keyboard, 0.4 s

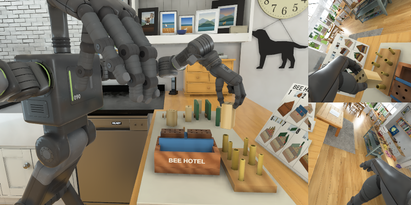R -55 39 266, 0 100 0, 84 0 -54, 96, tips 15 -12 123, 21 106 124, 4 106 125, -13 107 122, -28 104 102. L 256 176 713, 11 99 14, -77 0 63, 29, tips 17 -27 127, 21 -71 127, 4 -70 129, -10 -40 67, -21 -39 60. Base. Camera 404, -1 23 97, 100 2 0

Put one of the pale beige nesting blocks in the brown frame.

L> a48 f2 s37 q16 x15
